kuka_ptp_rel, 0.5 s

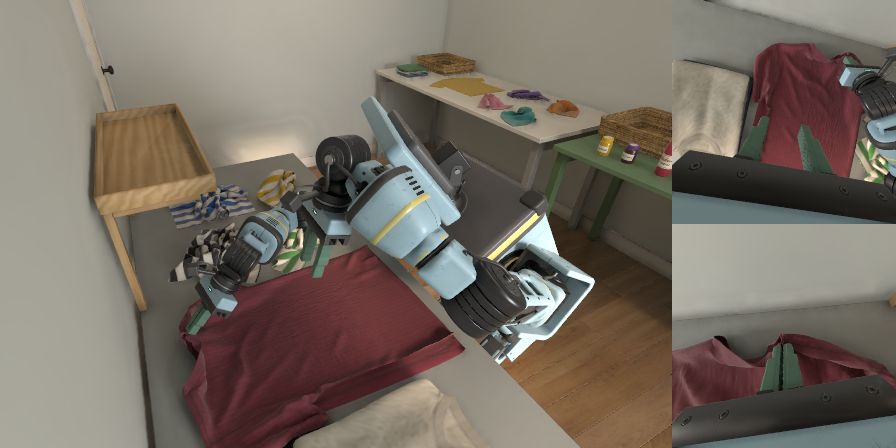R joints 120 19 -76 68 51 -64 43, 781 -100 874, 70 12 -70, 17 -99 0, 2. L joints 157 18 -75 75 98 -112 59, 550 102 1141, 30 0 -95, -1 -100 0, 41. Torso joints 263. Base. Camera 758 635 1611, -36 -75 -56, -90 43 0

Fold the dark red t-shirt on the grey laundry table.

R: PTP_REL {A1 -2.14, A2 -3.38, A3 -2.01, A4 -9.54, A5 -3.11, A6 11.06, A7 -1.75}
R: GRIP(0.0)
L: PTP_REL {A1 0.10, A2 -0.06, A3 0.02, A4 -0.12, A5 0.01, A6 -0.06, A7 -0.05}
